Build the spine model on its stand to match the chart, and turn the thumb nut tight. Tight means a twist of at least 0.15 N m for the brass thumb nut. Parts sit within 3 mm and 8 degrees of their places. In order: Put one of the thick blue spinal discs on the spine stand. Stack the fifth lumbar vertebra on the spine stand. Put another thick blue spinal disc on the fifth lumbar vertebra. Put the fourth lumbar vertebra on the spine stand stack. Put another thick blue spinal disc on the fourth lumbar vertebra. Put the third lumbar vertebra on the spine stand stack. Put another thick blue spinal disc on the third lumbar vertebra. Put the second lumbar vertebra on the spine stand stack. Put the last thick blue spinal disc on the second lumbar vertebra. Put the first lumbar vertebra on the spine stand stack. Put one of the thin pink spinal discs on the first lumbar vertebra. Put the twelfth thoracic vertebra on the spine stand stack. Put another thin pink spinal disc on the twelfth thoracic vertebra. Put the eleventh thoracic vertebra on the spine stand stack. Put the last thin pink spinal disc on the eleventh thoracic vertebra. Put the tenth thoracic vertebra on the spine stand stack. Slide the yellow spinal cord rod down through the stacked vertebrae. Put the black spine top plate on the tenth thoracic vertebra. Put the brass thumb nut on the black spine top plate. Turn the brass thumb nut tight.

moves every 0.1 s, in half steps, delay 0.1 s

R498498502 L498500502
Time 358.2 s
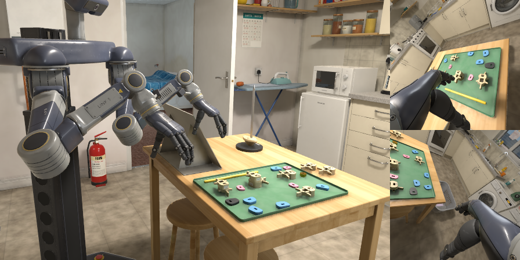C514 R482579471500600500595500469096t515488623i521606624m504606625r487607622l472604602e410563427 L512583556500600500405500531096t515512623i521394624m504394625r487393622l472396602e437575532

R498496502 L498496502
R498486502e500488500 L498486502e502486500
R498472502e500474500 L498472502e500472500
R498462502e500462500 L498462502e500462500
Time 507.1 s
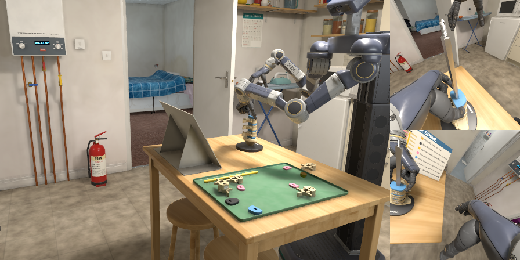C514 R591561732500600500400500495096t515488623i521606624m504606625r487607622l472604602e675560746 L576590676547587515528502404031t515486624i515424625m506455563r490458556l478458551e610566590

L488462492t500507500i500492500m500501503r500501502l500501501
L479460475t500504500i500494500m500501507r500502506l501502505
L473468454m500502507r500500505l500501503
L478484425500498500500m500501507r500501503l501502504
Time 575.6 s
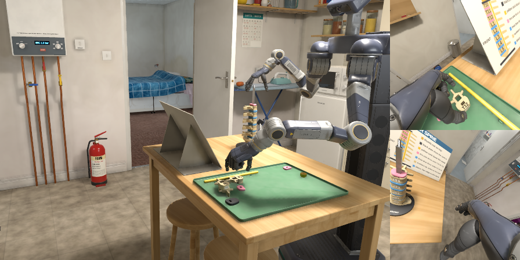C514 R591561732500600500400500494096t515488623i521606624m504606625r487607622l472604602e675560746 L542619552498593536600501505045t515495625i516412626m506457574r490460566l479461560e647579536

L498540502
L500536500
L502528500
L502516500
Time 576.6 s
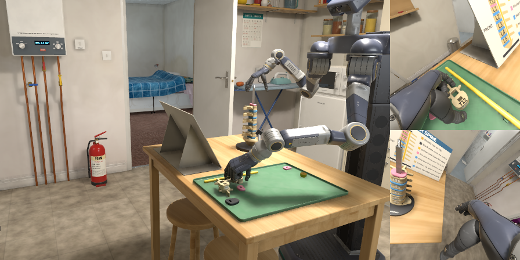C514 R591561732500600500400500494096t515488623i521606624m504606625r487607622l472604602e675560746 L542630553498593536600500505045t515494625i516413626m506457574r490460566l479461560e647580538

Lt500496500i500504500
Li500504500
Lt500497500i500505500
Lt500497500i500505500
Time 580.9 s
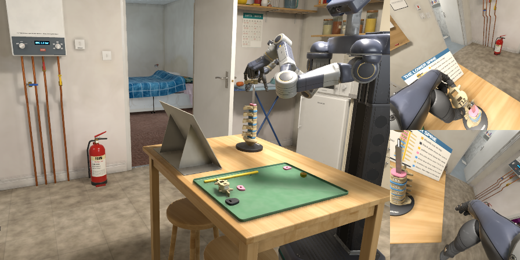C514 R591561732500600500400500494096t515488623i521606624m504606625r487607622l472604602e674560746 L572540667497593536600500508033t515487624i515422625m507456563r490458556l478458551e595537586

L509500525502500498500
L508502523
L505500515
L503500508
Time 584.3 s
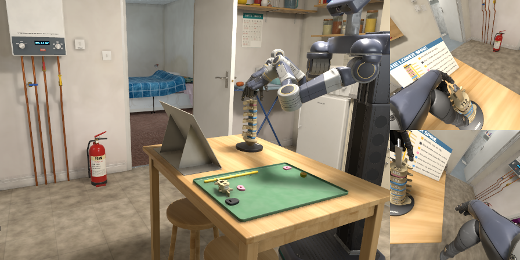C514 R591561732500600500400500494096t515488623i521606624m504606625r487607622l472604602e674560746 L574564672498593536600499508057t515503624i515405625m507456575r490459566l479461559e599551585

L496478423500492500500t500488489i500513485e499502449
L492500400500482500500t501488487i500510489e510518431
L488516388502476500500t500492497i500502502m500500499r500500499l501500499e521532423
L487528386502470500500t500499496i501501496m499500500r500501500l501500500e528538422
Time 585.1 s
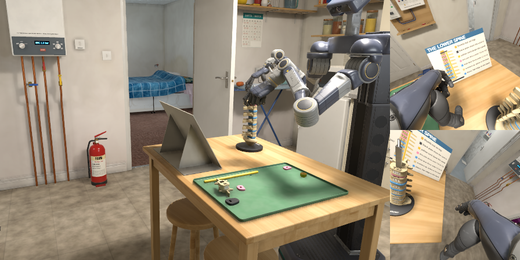C514 R591561732500600500400500494096t515488623i521606624m504606625r487607622l472604602e675560746 L568569629484592536591499542029t515483610i516423612m506456573r490460565l479461559e608561557

L480544392502460502500t500498501i500503498m500500498r500500498l500499498e558536449
L481546394502458502500t500501501i500499500m499500500r499500500l500500499e557534457
L479548394500456502500t500497499i500503498m500500499r500500499l500500499e557532467
L477550396500456502500t501494498i501505498m500500497r500500497l500500498e556528474
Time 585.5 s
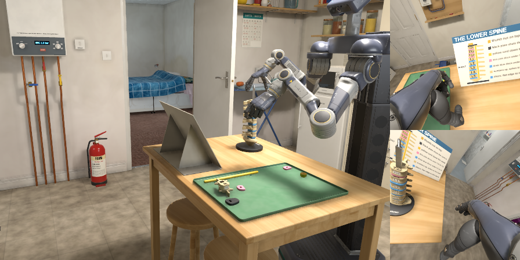C514 R591561732500600500400500494096t515488623i521606624m504606625r487607622l472604602e675560746 L562580605473591531573499569029t515484611i516424610m506456573r490460565l479461558e621569546

L477550398500458502500t500501500i500499500m500500501r500500501l500500501e553526478
L477552398501458504500t500503498i499496500r500500502e548524485
L477554398501456504500m500500503r500500502e543520490
L477554398501458504500i500497499r500500501e535516494
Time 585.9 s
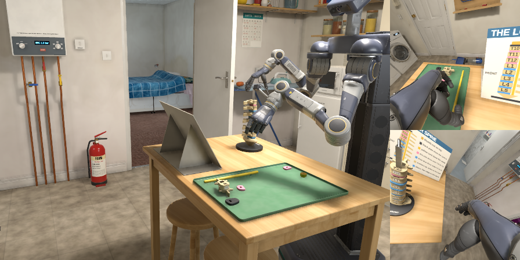C514 R591561732500600500400500494096t515488623i521606624m504606625r487607622l472604602e675560746 L556591582462590521546499589029t516483609i516423609m506456573r490460565l478461559e634575541

L476554401501460504500t500501499e528512497
L474558401500462502500e518510501
L474560403500464502500e513506502
L477562405498466502500e506504501
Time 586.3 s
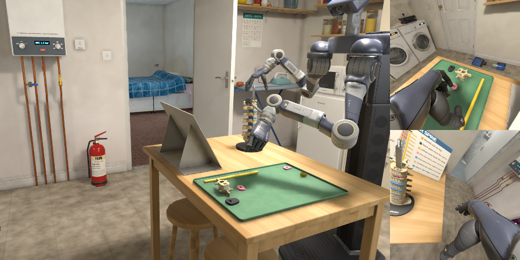C514 R591561732500600500400500494096t515488623i521606624m504606625r487607622l472604602e675560746 L550605560456589509518499598031t516485608i516421608m506456574r490460566l478461559e640578540

L478562411499470504500e498500502
L478562423501474504500e494500503
L483556442500482502500e491500504
L492544465498490500500e493500505
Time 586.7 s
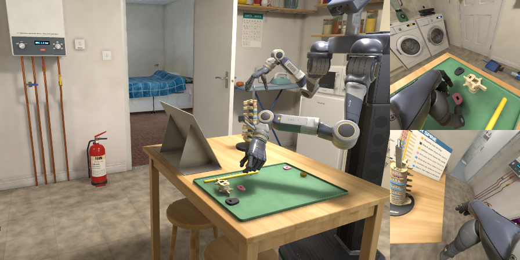C514 R591561732500600500400500494096t515488623i521606624m504606625r487607622l472604602e675560746 L545619541453589499496499600031t516485608i516421608m506456574r490460566l478461559e641579540

L497526484e497500505
L501510496
hold
hold
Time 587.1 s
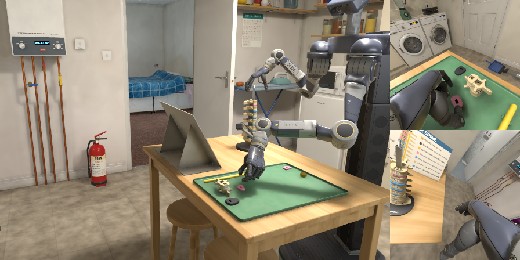C514 R591561732500600500400500494096t515488623i521606624m504606625r487607622l472604602e675560746 L544624537454588497493500600031t516485608i516421608m506456574r490460566l478461559e640579541

L502518500500498500500
L502536500500496502500
L502540500500496502500
L502536500
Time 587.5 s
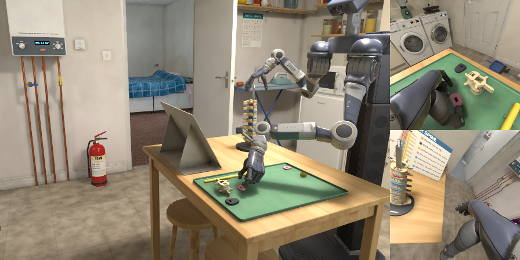C514 R591561732500600500400500494096t515488623i521606624m504606625r487607622l472604602e675560746 L544629537453588496492500600031t516485608i516421608m506456574r490460566l478461559e640580542

L502526500
L502516500
hold
L502502500
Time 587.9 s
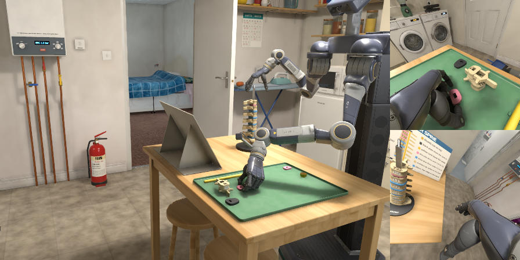C514 R591561732500600500400500494096t515488623i521606624m504606625r487607622l472604602e675560746 L544634537453588496491500600031t516485608i516421608m506456574r490460566l478461559e640581544

hold
hold
L502498500t500497499i500504499
Lt501496499i501505499
Lt501496499
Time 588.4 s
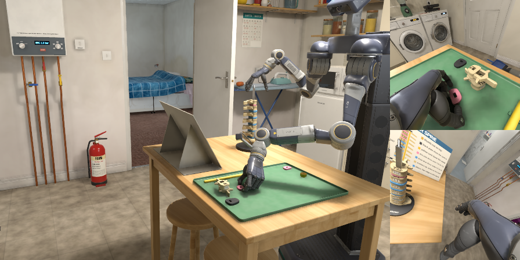C514 R591561732500600500400500494096t515488623i521606624m504606625r487607622l472604602e675560746 L544634538453588496491500600029t516483607i516423608m506456574r490460566l478461559e640581544

Lt501495499i501505500
Li500505500
Lt500497500i500505500
Lt500501500i499500500
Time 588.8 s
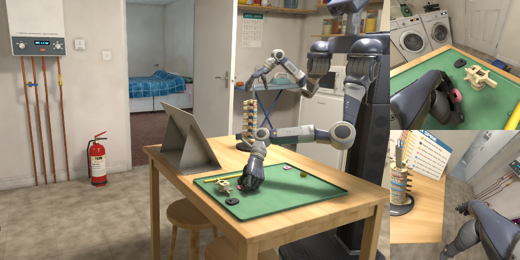C514 R591561732500600500400500494096t515488623i521606624m504606625r487607622l472604602e675560746 L544634537453588496491500600022t517479606i517428608m506456574r490460566l478461559e640581544

Lt500499500i501503499m500500499r500500499
Lt500495498i501506497m500500497r500500497l501500497
Lt500492498i501509497
L502496500i501509497m500500497r500500497
L502478500t501490497i502511496m500500497r500500497l501499498e496494491
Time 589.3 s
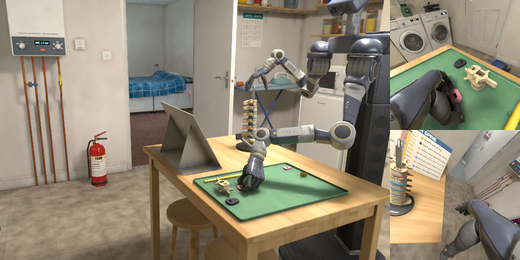C514 R591561732500600500400500494096t515488623i521606624m504606625r487607622l472604602e675560746 L544634538453588496491500600022t517479607i517429607m506456571r490460563l479461557e640581544

L503454504m500500497l501499498e497492486
L504428520500512500500m500500497r500500497l500500498e505494485
L507412539502524500500t500490497m500500497r500500497l500500498e513494481
L511408559500536500500e517494481
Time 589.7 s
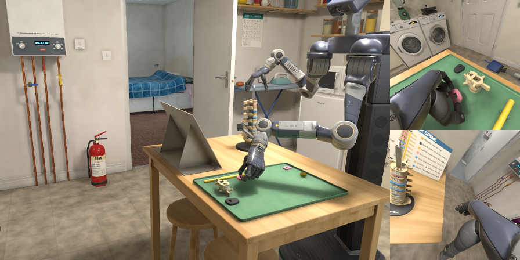C514 R591561732500600500400500494096t515488623i521606624m504606625r487607622l472604602e675560746 L544622541453588499497500600022t517479607i517429608m506456568r490460560l479460554e641580542

L511412573500546500500i501510497m500500497r500499498l500499498e514492479
L511422581500554500500e510490478
L511428583500556500500e506486479
L511434583500558500500m500499498r500499499l500499499e500482478
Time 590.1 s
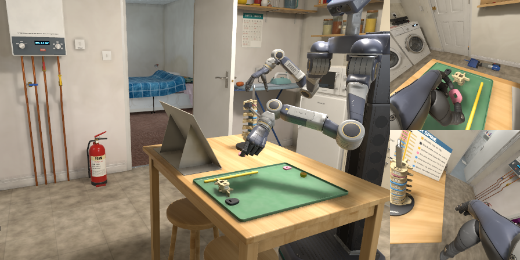C514 R591561732500600500400500494096t515488623i521606624m504606625r487607622l472604602e675560746 L547604558456588516533500594021t517479607i517429608m506456565r490459558l478459552e644578537

L511440581500558500500e494478477
L511446581502558500500e488476478
L508446580502558500500i502511496r499499499l500500499e482472477
L508448578500556502500e476468478
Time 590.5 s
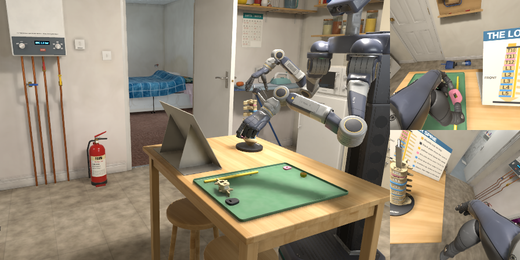C514 R591561732500600500400500494096t515488623i521606624m504606625r487607622l472604602e675560746 L549591578467588533571500571022t517479607i517429608m506455563r490459557l478458552e643573532

L510452577500556502500e470466481
L510454577502558500500e467464484
L510454577502558500500e461460489
L510454577502558500500
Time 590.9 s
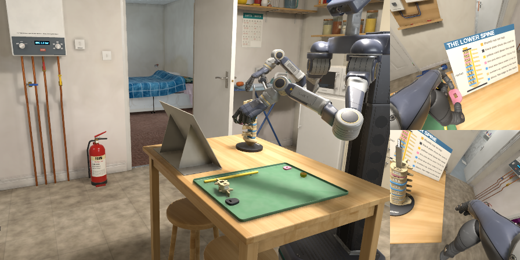C514 R591561732500600500400500494096t515488623i521606624m504606625r487607622l472604602e674560746 L551580596484588544594500534022t517479607i517429608m506455563r490458556l478458551e636566528

L510456579502558500500
L510456579500556500500
L511456581500556502500
L511458583502558502500e442458527
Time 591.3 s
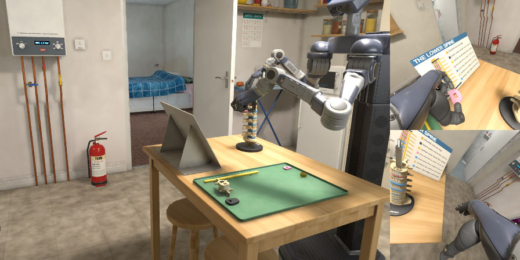C514 R591561732500600500400500494096t515488623i521606624m504606625r487607622l472604602e675560746 L554571614505589546600500490022t517479607i517429608m506455563r490458556l478458551e625557529

L513458585502558500500
L516456587500558500500
L516456591500558500500
L517456594500556500500
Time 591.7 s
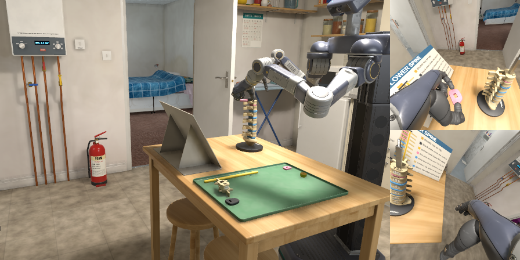C514 R591561732500600500400500494096t515488623i521606624m504606625r487607622l472604602e675560746 L557561633524588540585500448022t517479607i517429608m506455563r490458556l478458551e611548537

L520456598500556500500e441456590
L523454604502556502500e447452601
L527454605502554502500e456452614
L530458600500546502500e469454611
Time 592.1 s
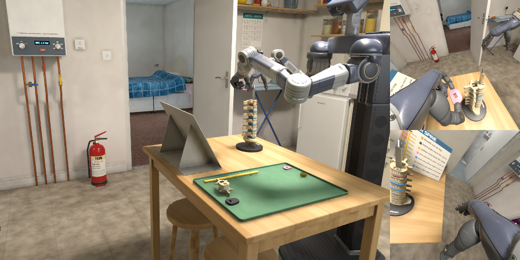C514 R591561732500600500400500495096t515488623i521606624m504606625r487607622l472604602e675560746 L562551655539588526555500417022t517479607i517429608m506455563r490458556l478458551e598538557

L532466588500538500500
L531478561502528500500
L529490535502516502500
L517496513500506502500
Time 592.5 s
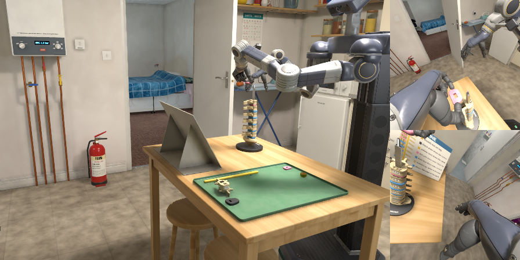C514 R591561733500600500400500495096t515488623i521606624m504606625r487607622l472604602e675560746 L569545673545588515531500405022t517479607i517429608m506455563r490458556l478458551e593529579

L506498501500502500500
hold
hold
L515500503500498502500
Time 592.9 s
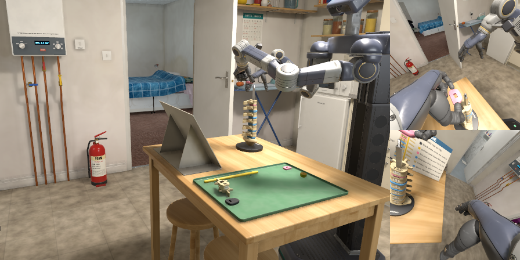C514 R591561732500600500400500494096t515488623i521606624m504606625r487607622l472604602e675560746 L570545674545588514529500404022t517479607i517429608m506455563r490458556l478458551e593529581

L526502508
L528502507502498502500
L525502506502498502500
L519502503500498502500
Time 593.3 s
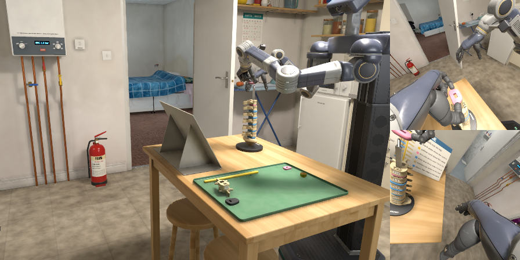C514 R591561732500600500400500494096t515488623i521606624m504606625r487607622l472604602e675560746 L575546676544589515530501405022t517479607i517429608m506455563r490458556l478458551e593531580

L510502500
L504506499
L504512499
L504516497
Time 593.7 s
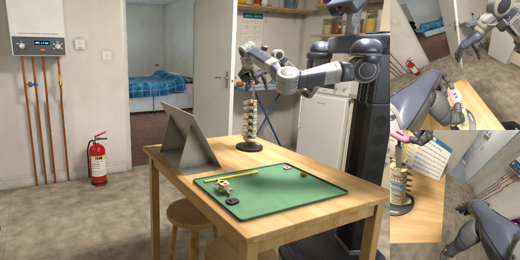C514 R591561732500600500400500494096t515488623i521606624m504606625r487607622l472604602e675560746 L576547676543589515531501405022t517479607i517429608m506455563r490458556l478458551e594532579

L504518497
L502522498e503510493
L502528498e503510493
L502538498
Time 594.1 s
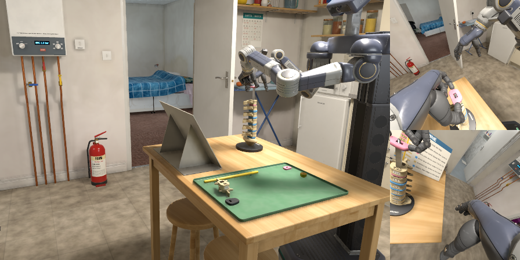C514 R591561732500600500400500494096t515488623i521606624m504606625r487607622l472604602e675560746 L576552676543589515531501405022t517479607i517429608m506455563r490458556l478458551e594535579

L502552500
L502556498
L502552498t499490496r500499499
L502538500
